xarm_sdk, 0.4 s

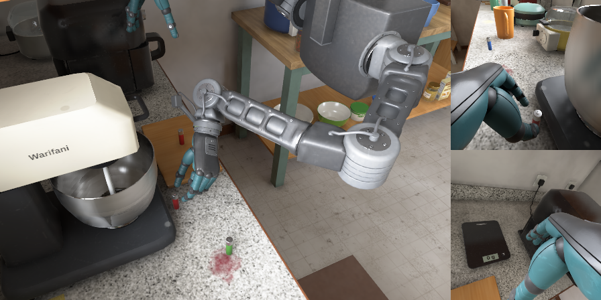R 575 -53 303, 10 13 -99, 72 -69 -1, 96, tips 15 -12 123, 21 106 124, 4 106 125, -13 107 122. L 624 243 56, 58 0 -82, 1 -100 1, 19, tips 15 -23 124, 15 -71 125, 6 -44 74, -10 -41 66. Camera 756 766 669, -30 -67 -68, -91 41 0
right.set_servo_cartesian([575.1, -52.8, 303.1, -179.1, -9.5, 46.2])
right.set_gripper_position(850)
right.move_thumb(14.9, -12.0, 123.1)
right.move_index(21.1, 105.6, 124.2)
right.move_middle(3.9, 106.3, 125.3)
right.move_ring(-12.6, 106.7, 121.6)
left.set_servo_cartesian([624.3, 242.8, 55.6, 179.4, -35.2, 1.1])
left.set_gripper_position(169)
left.move_thumb(15.5, -23.1, 124.2)
left.move_index(15.3, -70.8, 125.4)
left.move_middle(6.5, -43.6, 73.7)
left.move_ring(-10.0, -40.7, 65.8)

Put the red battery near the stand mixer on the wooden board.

right.set_servo_cartesian([575.1, -52.8, 303.2, -179.1, -9.5, 46.3])
left.set_servo_cartesian([640.6, 243.4, 40.1, 179.4, -35.4, 0.9])
left.set_gripper_position(168)
left.move_thumb(15.2, -22.5, 124.8)
left.move_index(15.2, -70.6, 125.3)
left.move_middle(6.4, -43.8, 73.6)
left.move_ring(-9.9, -40.6, 65.9)
